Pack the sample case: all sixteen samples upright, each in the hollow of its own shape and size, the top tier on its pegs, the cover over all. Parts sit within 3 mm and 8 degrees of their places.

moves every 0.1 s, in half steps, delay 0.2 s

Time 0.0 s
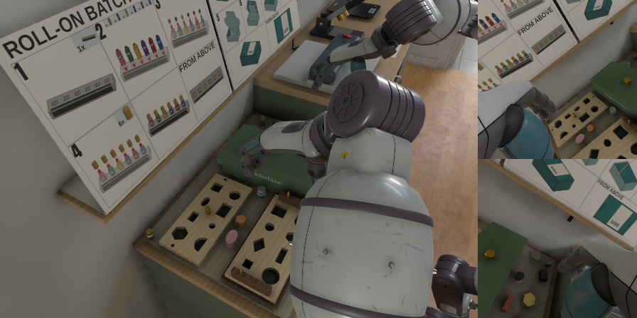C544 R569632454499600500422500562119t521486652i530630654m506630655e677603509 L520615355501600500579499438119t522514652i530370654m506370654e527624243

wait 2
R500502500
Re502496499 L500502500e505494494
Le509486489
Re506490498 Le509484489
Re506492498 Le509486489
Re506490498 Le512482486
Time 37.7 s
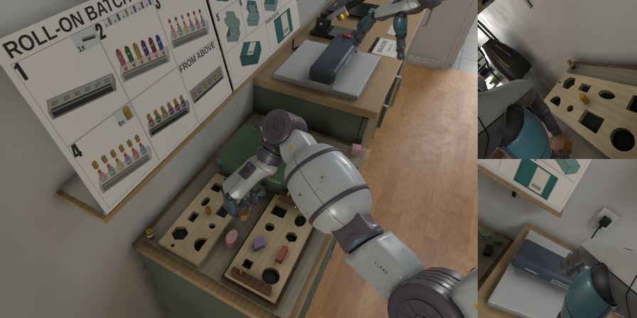C544 R608623500497600502423496563119t521486652i530630654m506630655e743546493 L500676386503599489586503551011t521467653i524425655m509446584e578640305

L572482471502560496500m500499497e510496380
L594490460500558497500e519492368
L599500456502558499500e523484366
L591510459501560502500m500499498e520474370
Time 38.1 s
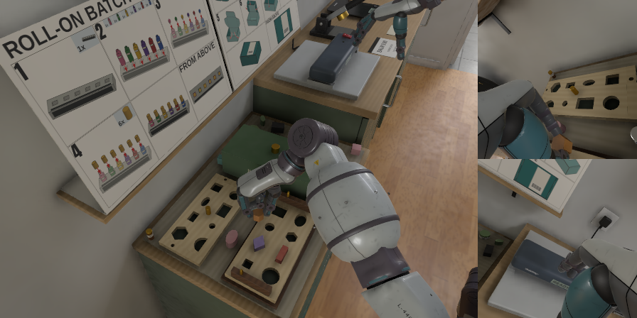C544 R607623500497600502423496563119t521486652i530630654m506630655e743546493 L511672380501599489599501511011t521466653i524425655m509445580e578640284

L572518466501560502500e510464380
L551520476501558502500e497456396
L530520486501546502500
L516520491503532500500
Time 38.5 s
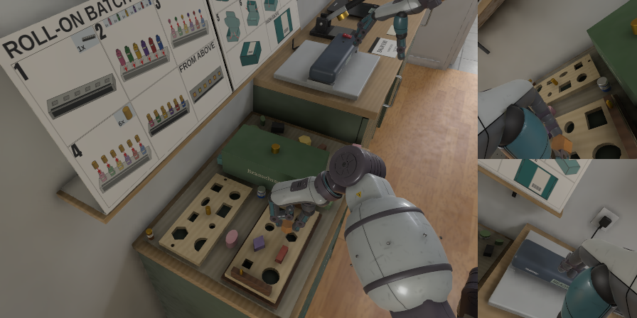C544 R608622500496600502423496563119t521486652i530630654m506630655e743546493 L528675372494599490595502470011t521466653i524425655m509444578e581635258

L508512497503518500500
L503506498
hold
hold
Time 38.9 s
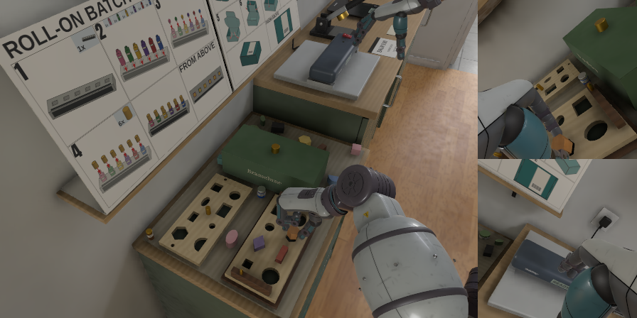C544 R607623500497600502423496563119t521486652i530630654m506630655e743546493 L531678371491599492587504451011t521466653i524425655m509444578e580629247

L496506501499494498500
L493512500499492498500
L496514501499494498500
L499512498
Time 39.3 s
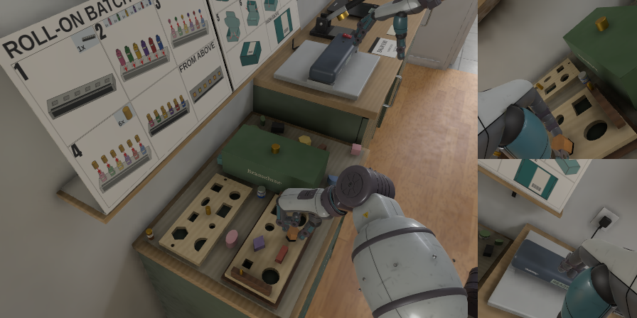C544 R608622500497600503423496563119t521486652i530630654m506630655e743546493 L530678371492599491588503453011t521466653i524425655m509444578e580629247

L500510500
L500510500
L500506500
hold
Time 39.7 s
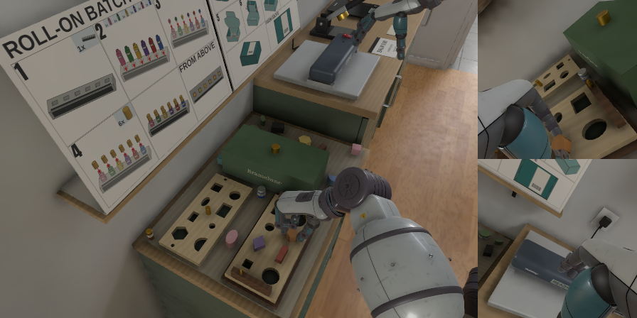C544 R608623500497600503423496563119t521486652i530630654m506630655e743546493 L530681371493599491589502455011t521466653i524425655m509444578e581631248

hold
L499504498t501495499i500504499
Lt500501500i500501500
L499506498i500499500
L500506500t500501500
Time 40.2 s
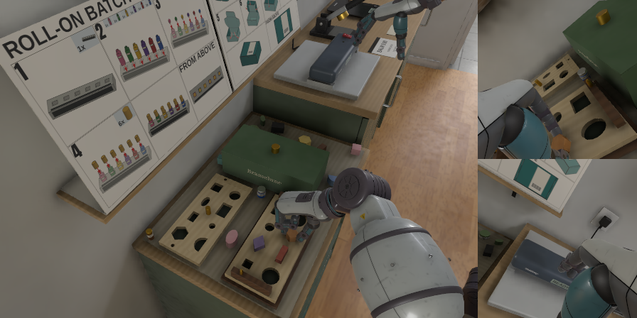C544 R608623500497600502423496563119t521486652i530630654m506630655e743546493 L530681371493599491589502455012t521466653i524425655m509444578e581631248

Lt500502500i500500499
Li500500499
Lt500507500i499495499m500500501
Li499492500m500500502
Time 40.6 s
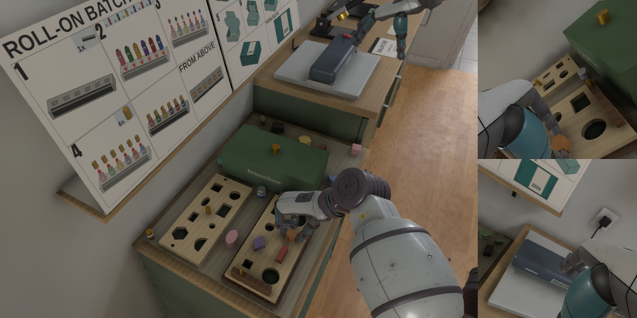C544 R608623500497600502423496563119t521486652i530630654m506630655e743546493 L530681371493599491589502455013t521467653i524423655m509444578e581631248

Lm500501509
Lt500507501i500497500m500500507
L502502499t500510501i499497500m500500507
L502492499t500514501i499494500m500498504
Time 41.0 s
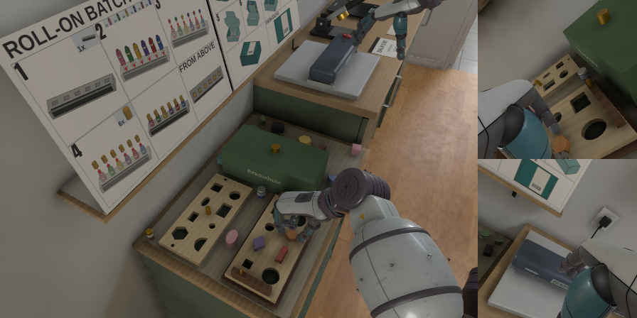C544 R608623500497600502423496563119t521486652i530630654m506630655e743546493 L530681371493599491589502455019t521469652i523416655m509445581e581631248

L500480500t501514501i499495500m500500503
L494466509503502500500t501505500m500500503
L488460521506506498500t500496500
L478464545513514494500t500493500m500500502e468484513
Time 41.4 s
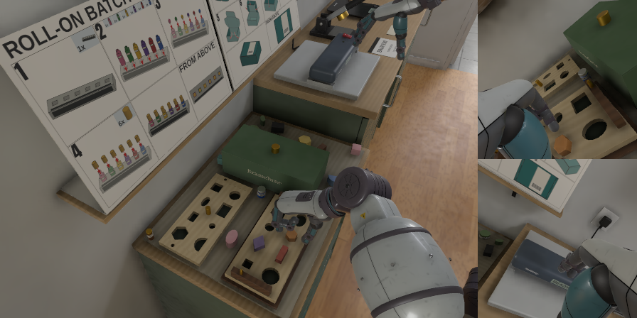C544 R607623500497600503423496563119t521486652i530630654m506630655e743546493 L530680371493599491589502455034t521482653i522410655m509444589e581631248

L468470565519522489500t500493500m500500502e461482521
L456480580523528484500m500501502
L455492586526530481500
L453500590526530481500
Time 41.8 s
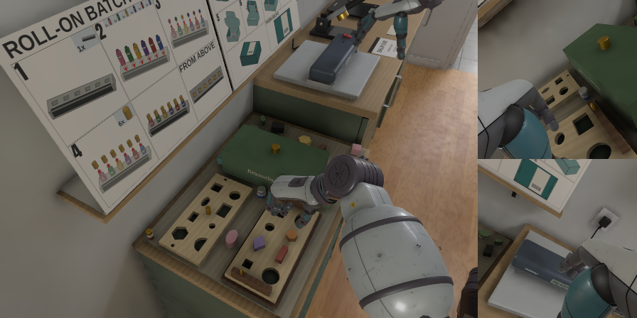C544 R608622500496600503423496563119t521486652i530630654m506630655e743546493 L526672379496600499585503447030t522477653i522409655m509445591e575628251

L454508587525528480500
L458516582522526479500
L462526571519524482500
L473530551514516488500
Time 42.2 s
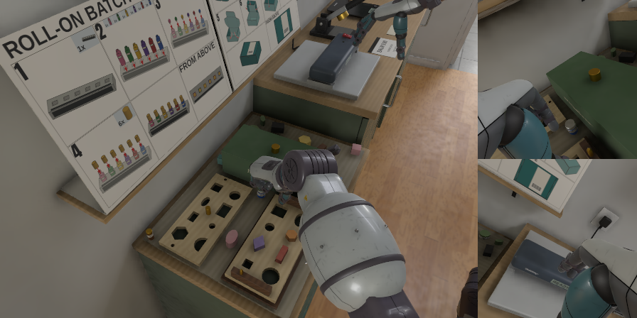C544 R608622500497600503423496563119t521486652i530630654m506630655e743546493 L518672398511598514572502431028t522475653i522409655m509446593e567626261

L484530529508508494500
L496522512
hold
hold
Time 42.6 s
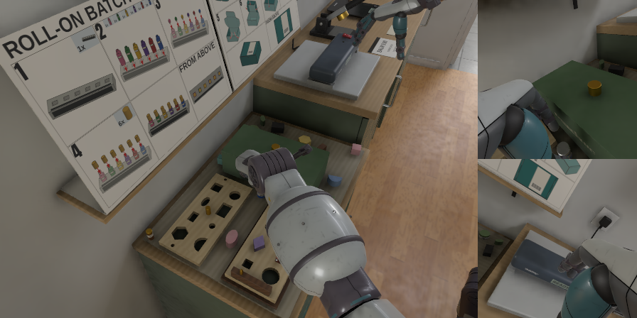C544 R607623500497600503423496563119t521486652i530630654m506630655e743546493 L512677409522595520563501423027t522475653i522409655m509446593e562625270

hold
L499512498502500499500t499499500i500501500
L499524498t500495500i501504500
L502530499
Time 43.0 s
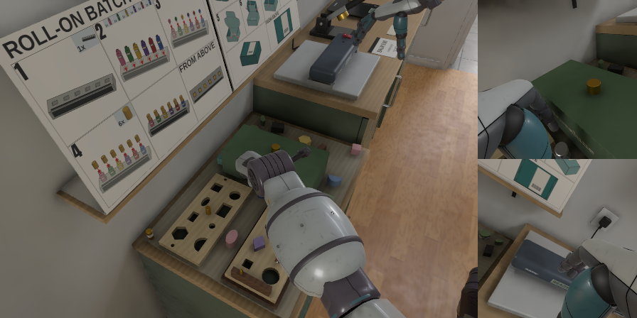C544 R608622500497600503423496563119t521486652i530630654m506630655e743546493 L513678409522595521563502423027t522475653i522409655m509446593e562626271

L502526499500502500500t500495500i500504500
L500518500t500495500i500504500
L500514500i500504500
Lt500495500i501504500
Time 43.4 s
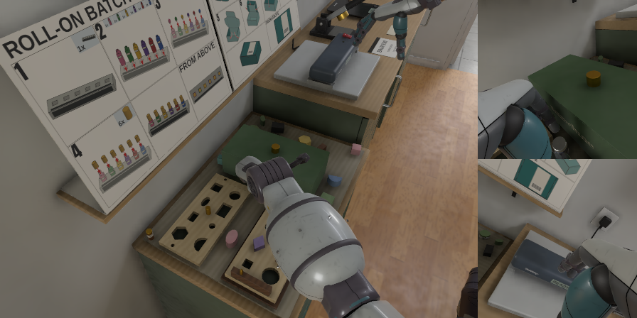C544 R607623500497600503423496563119t521486652i530630654m506630655e743546493 L513683409523595521563502422021t522471653i523413655m509446593e563627271

Lt499495500i500504500
L500500500i500504500
Lt500495500i500504500
Lt500495500i500504500
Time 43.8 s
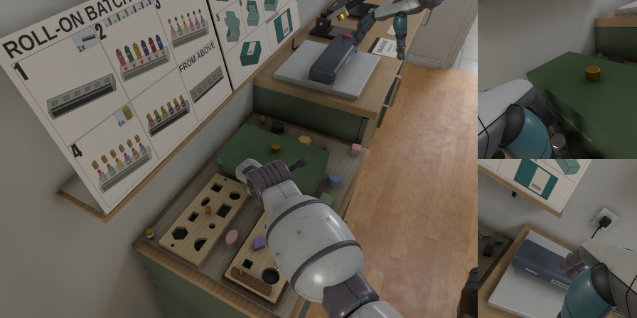C544 R607623500497600503423496563119t521486652i530630654m506630655e743546493 L513684409523595521563502422013t522465653i523418655m509446593e564627271

Lt500499500i500502500
L500498500t500497499i500503499
L500492500t501493498i501506498m500500497
L499482498t501490497i501509498m500501496
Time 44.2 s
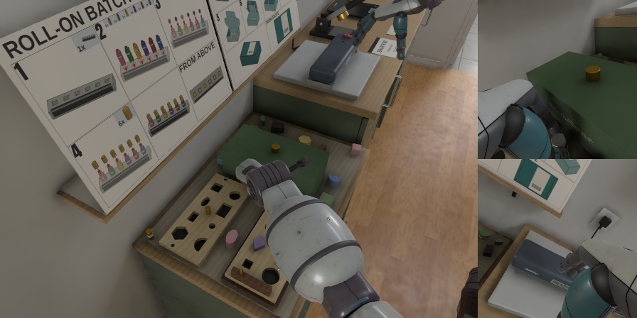C544 R608623500497600503423496563119t521486652i530630654m506630655e743546493 L513684409523595521563502422009t521462654i523421655m509446593e564627271

L500466490500506500500i501508498
L501458474500514500500i501509498m500500496
L505460445500530500500m500500496
L510472417500542500500m500500496
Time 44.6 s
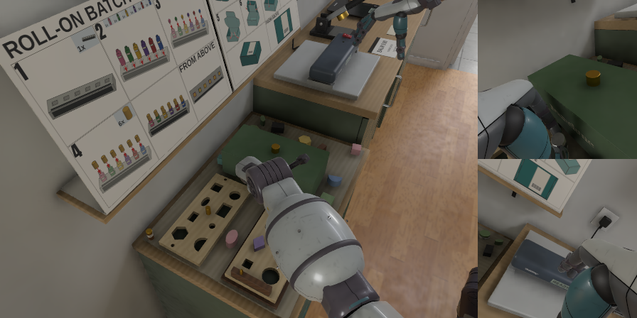C544 R607623500497600502423496563119t521486652i530630654m506630655e743546493 L513681409523595521562502421007t522461653i523421655m509446589e563626270

L510482400502550499500m500500496
L510494397500552497500
L509498413500552497500m500500496
L507498434500550497500
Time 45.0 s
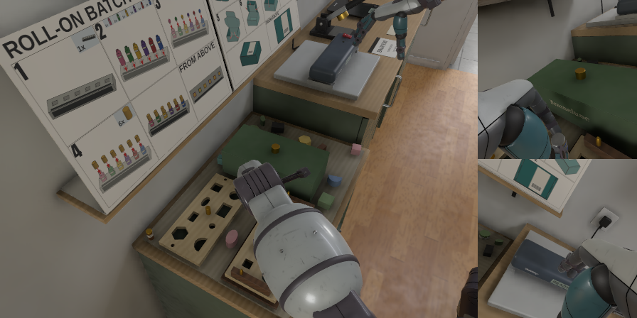C544 R607623500497600502423496563119t521486652i530630654m506630655e743546493 L514675394527595515540503408007t522461653i523422655m509446584e557616257

L505506462499538498500m500499497
L502516482499524498500
L503516493499512498500
hold
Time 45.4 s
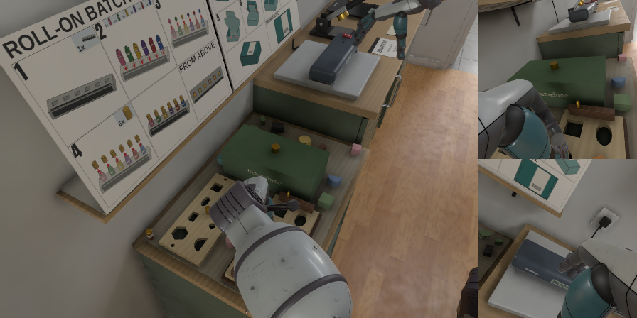C544 R608622500497600503423496563119t521486652i530630654m506630655e743546493 L516675379530595506508503400007t522461653i523422655m509446580e555610252

L500500500
L500500500499500498500
hold
hold
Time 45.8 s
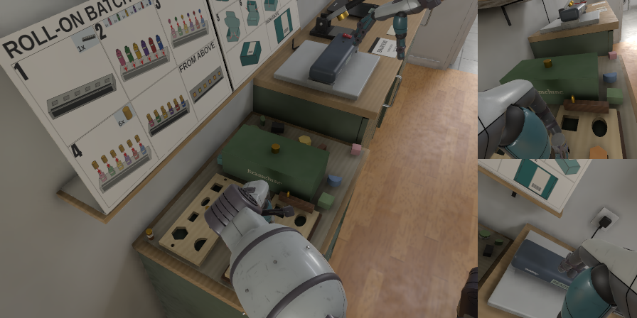C544 R607622500497600503423496563119t521486652i530630654m506630655e743546493 L516676378531595504503503400007t522461653i523422655m509445579e555611253

L500506500500500497500
L499512498499500496500
L499514498499500496500
L499512498
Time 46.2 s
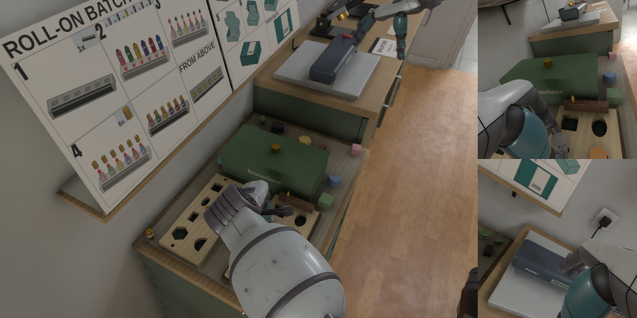C544 R607623500497600503423496563119t521486652i530630654m506630655e743546493 L516677378532595504503503400007t522461653i523422655m509445579e555611254

L499514498
L502514499
L500508500
L500502500
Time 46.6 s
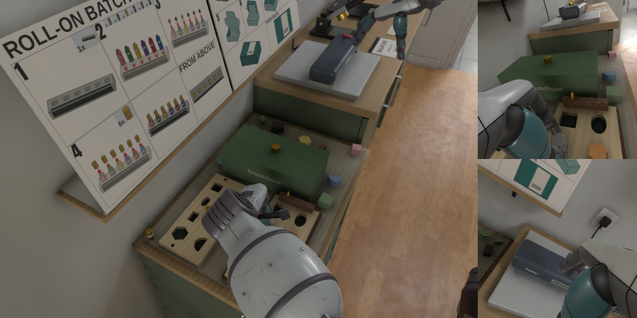C544 R607623500497600503423496563119t521486652i530630654m506630655e743546493 L516680378534594503503502400007t522461653i523422655m509445579e555612255

hold
hold
L500502500t500496499i501505499
L500504500t500501500i500501500
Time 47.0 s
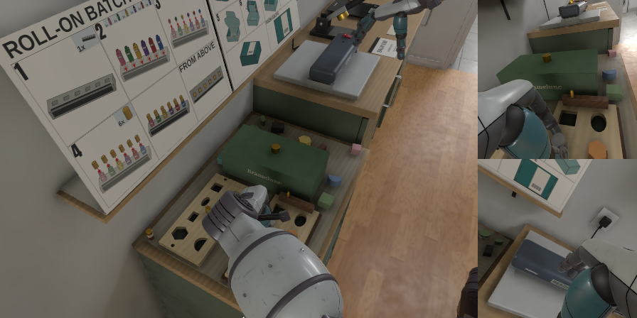C544 R608623500497600503423496563119t521486652i530630654m506630655e743546493 L516680378534594503503502400007t521461653i523422655m509445579e555612255

Li500499500
Lt500501500
Lt500502500i500499499
hold
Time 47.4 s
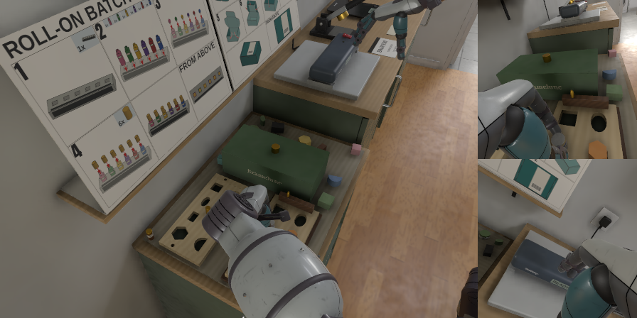C544 R608623500497600503423496563119t521486652i530630654m506630655e743546493 L516681378534594503503502400009t522461653i523420655m509445579e555612255

Lt500505501i500497500
Lt500506500
Lt500507500
Lt499507501i499500500
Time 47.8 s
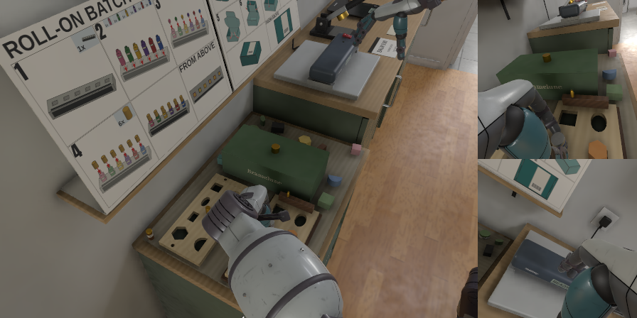C544 R608623500497600502423496563119t521486652i530630654m506630655e743546493 L516681378534594503503502400010t522462653i523418654m509445579e555612255

Li500501500
L500498500t499509501i499498500m500501504
L502488499t499514501i499494500m500500507
L503472500t499517500i499490500m500500507
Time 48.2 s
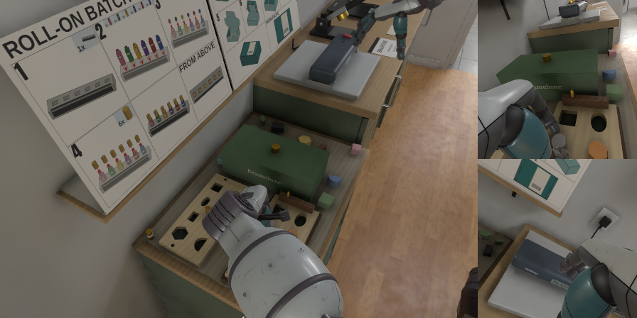C544 R608623500497600503423496563119t521486652i530630654m506630655e743546493 L516681378534594503503502400014t522466653i523417655m509445579e555612255

L506450505500502503500t500511500i499489500m500500508
L521436512501508504500t500504500m500500507
L547432528501518509500t501499500
L572440542502526513500
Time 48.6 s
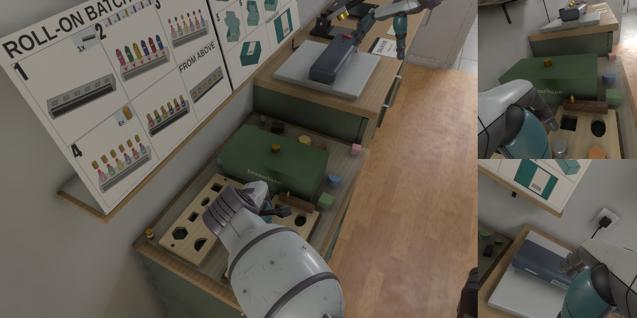C544 R607622500497600503423496563119t521486652i530630654m506630655e743546493 L516675378533594503503502400035t521482653i522407655m509446588e554611254

L590454554502528516500
L599470557502530516500
L605486558504532517500
L602496557506532518500
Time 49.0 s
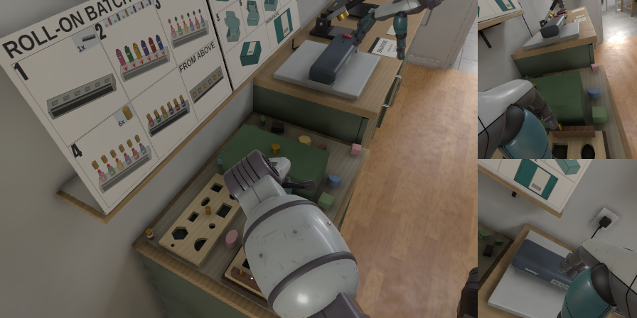C544 R608622500497600503423496563119t521486652i530630654m506630655e743546493 L529663385524597500487503401036t521481653i521404655m509445592e552609255

L600514554508534519500
L587534546508536519500
L562558532509534516500
L534570517505524511500
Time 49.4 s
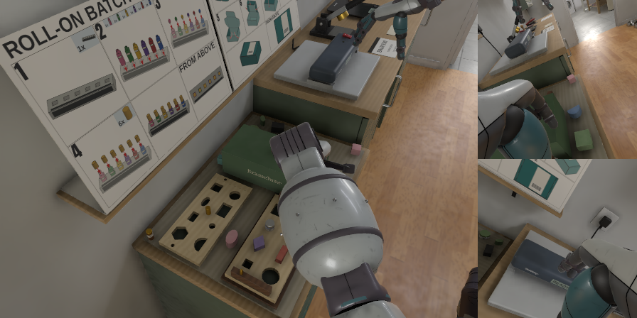C544 R608623500497600503423496563119t521486652i530630654m506630655e743546493 L549663396511599499465503407036t522481653i521404655m509445593e553613263

L515568507503514505500
L504550502502506503500
L500526500
hold
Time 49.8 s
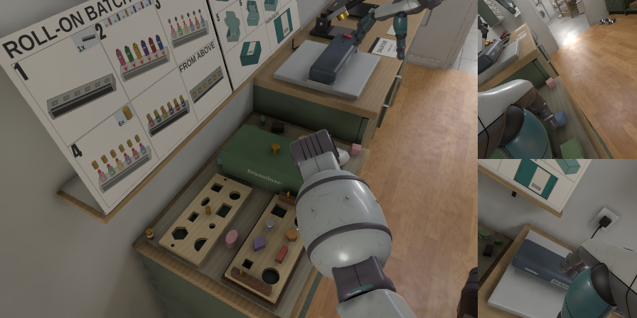C544 R608623500497600502423496563119t521486652i530630654m506630655e743546493 L558675401503600502448503415036t522481653i521404655m509445593e556619268

hold
L502510499t500498500i500502500
L500522497502500499500t500495500i501505500
L502528496t500495500i501506500
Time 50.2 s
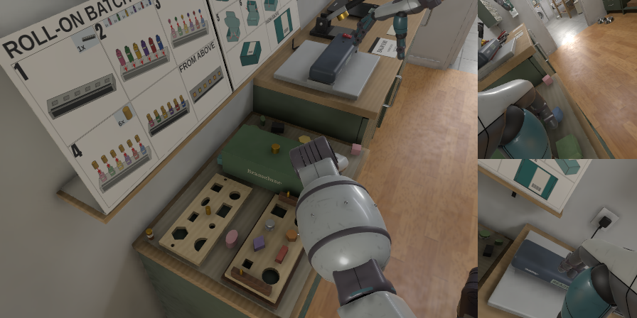C544 R608622500497600503423496563119t521486652i530630654m506630655e743546493 L558679401502600502447503415036t522481653i521404655m509445593e557620268

L500526497t500495500i501506500
L500520500t500496500i500506500
L500514500t500496500i500505500
Lt499496500i500506500
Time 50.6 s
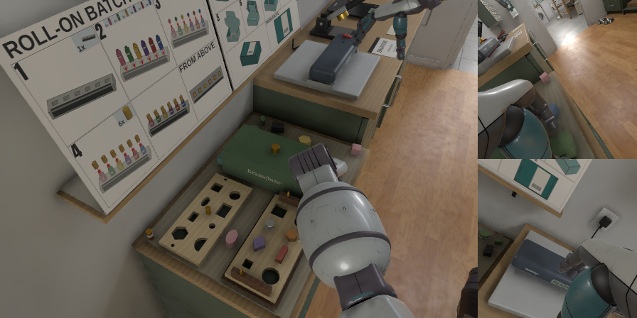C544 R607623500497600503423496563119t521486652i530630654m506630655e743546493 L558683401503600503447504415028t522476653i522409655m509445593e559621267

L500502500t500496500i501506500
Lt500496500i501506500
Lt500495500i500503500
Lt500497499i500503499
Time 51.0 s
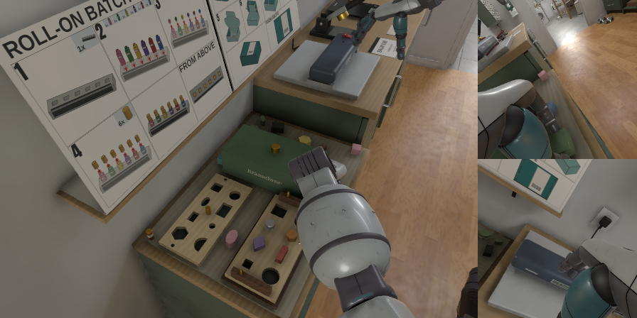C544 R608623500497600503423496563119t521486652i530630654m506630655e743546493 L558685401502600503447504415020t521472653i523416655m509445593e559622268

Lt501494498i501507498m500500497
Lt501491498i502510497m500501496
L500492500
L500480500t501490498i501509498m500500496
L500456500500498500500m500500496
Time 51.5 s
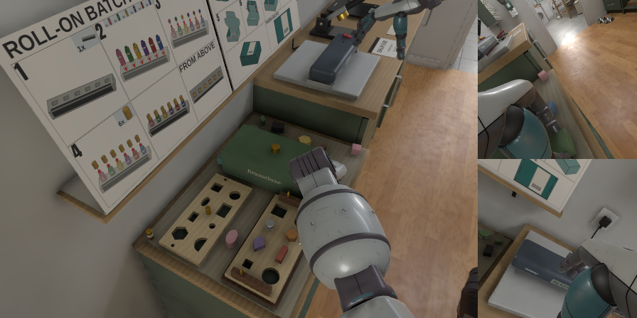C544 R608623500497600503423496563119t521486652i530630654m506630655e743546493 L558685401502600503447504415018t522470653i523419655m509446590e559622268

L500434500500492500500m500500496
L496412501500480500500m500500496
L492402499499466498500
L485414496499452498500m500500496
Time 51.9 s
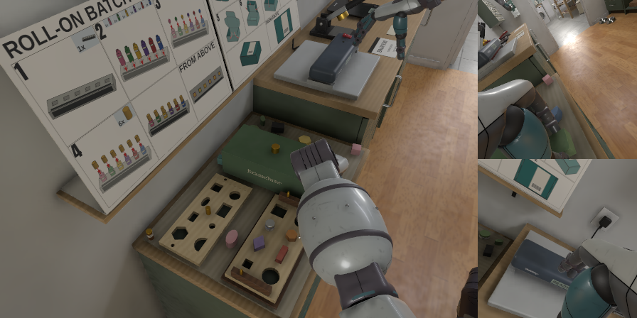C544 R607623500497600502423496563119t521486652i530630654m506630655e743546493 L558677401502600503449504414017t522470653i523418655m509446585e557620266

L480434492500442500500
L473456490500440500500m500499497
L465468488500440500500
L455484488500438500500
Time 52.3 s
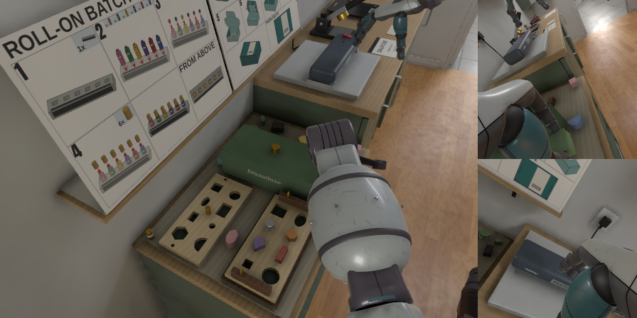C544 R608623500497600502423496563119t521486652i530630654m506630655e743546493 L556660400502600503478503403017t522470653i523418655m509446581e557617261

L450494484501438502500
L444500483500438503500
L441506483500438503500
L441514483498438501500
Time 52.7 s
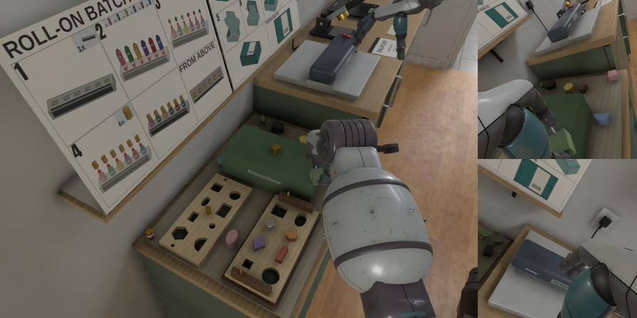C544 R608623500497600502423496563119t521486652i530630654m506630655e743546493 L547656398501600503521503402018t522470653i523418655m509445579e562620257

L443522482498440501500
L444530483500440503500e537540525
L447544484498440504500e539542531
L456564487497448502500
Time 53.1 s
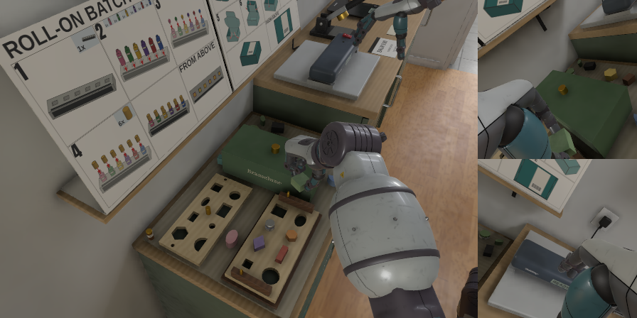C544 R608623500497600503423496563119t521486652i530630654m506630655e743546493 L535657395500600503560503420018t522470653i523418655m509445579e569627258

L467580489497458502500
L483580493497474502500
L493566497498488501500
L499538498
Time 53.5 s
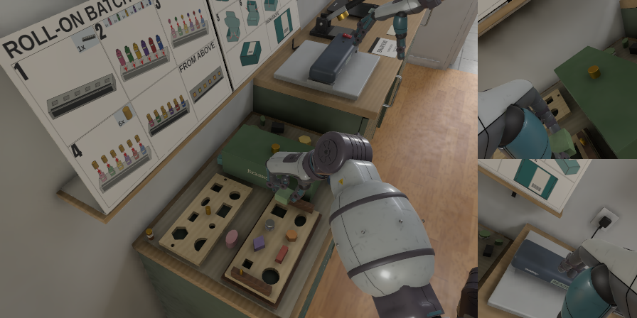C544 R607623500497600503423496563119t521486652i530630654m506630655e743546493 L526669392498600502585503447018t522470653i523418655m509445579e578635264

L500516500
L500502500500500503500
hold
hold
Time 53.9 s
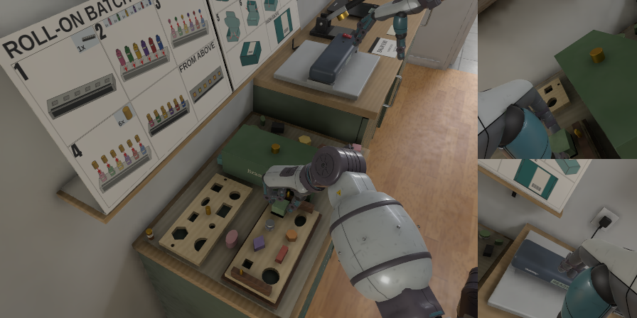C544 R607622500497600503423496563119t521486652i530630654m506630655e743546493 L525677392498600502587503451018t522470653i523418655m509445579e581638265

L498506501
L498510501
L497514500
L500512500
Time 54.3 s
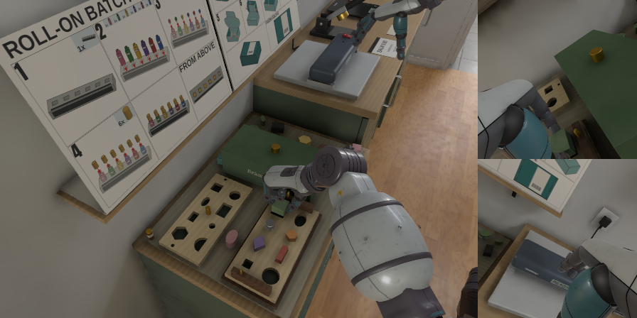C544 R608623500497600503423496563119t521486652i530630654m506630655e743546493 L525678392497600502587503451018t522470653i523418655m509445579e582638265

L500510500
L502508499
L500506500
hold
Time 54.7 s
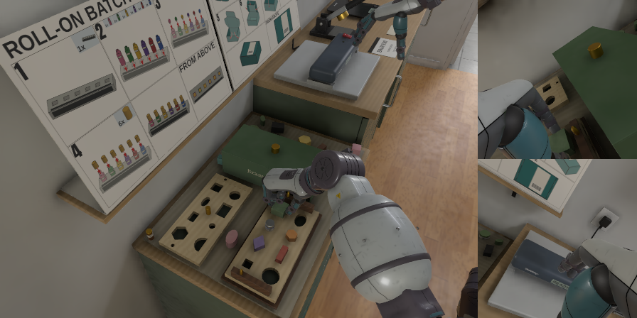C544 R607623500497600503423496563119t521486652i530630654m506630655e743546493 L524680392497600502587503451018t522470653i523418655m509445579e582638265

L500502500
hold
Lt500493499i501507498
Lt500498500i500502500
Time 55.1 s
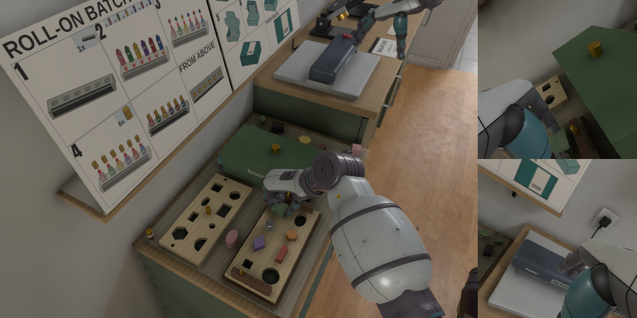C544 R608623500497600503423496563119t521486652i530630654m506630655e743546493 L525681392497600502587503451018t521470653i523418655m509445579e582639265

L500504500t500501500i500499500
hold
Lt500502500
Li500500499
Lt500505500i500498500
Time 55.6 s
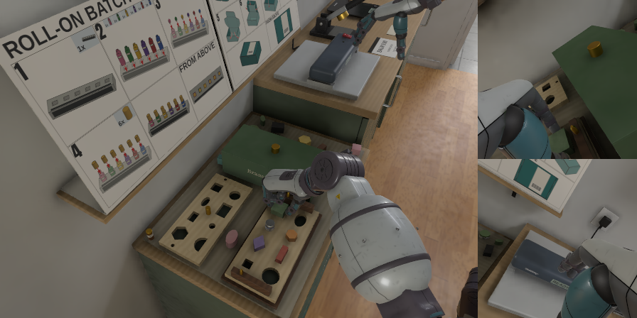C544 R608623500497600503423496563119t521486652i530630654m506630655e743546493 L525681392497600502587503451019t521470653i523416655m509445579e582639265

Lt500506500i499497500
Lt500507500
Li500499500
L500502500t500506501i500499500
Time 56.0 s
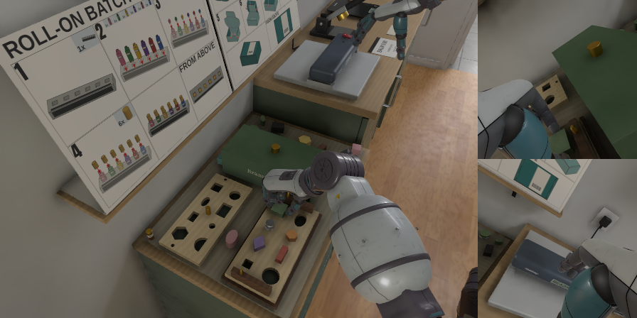C544 R608623500497600502423496563119t521486652i530630654m506630655e743546493 L524681392497600502587503451022t521472652i522414655m509445579e582639265

L500492500t500509501i499494500m500501506
L500478500t500514501i499490500m500500507
L500454507501498502500t500510500i499489500m500500507e483492507
L498436518502498499500t500502500m499500507
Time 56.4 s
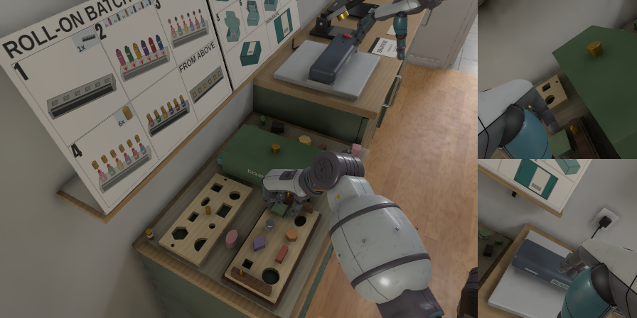C544 R608623500497600502423496563119t521486652i530630654m506630655e743546493 L525681392497600501587503451030t521478653i522411655m509445580e582639265

L497424544503496498500t500497500i500497500m499501506
L495424570504496495500m500500505
L493432591505494494500
L491446602505494494500
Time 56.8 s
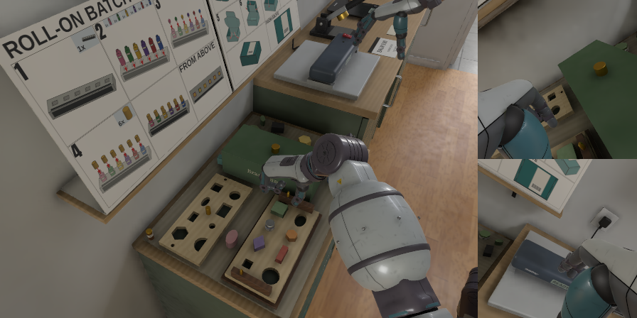C544 R607622500497600503423496563119t521486652i530630654m506630655e743546493 L524669396498600503588504453042t521485653i521401655m508446590e579638270

L492462609505492494500
L488470611505492497500
L485482614503492498500e488490614
L482494613504492499500e488484611
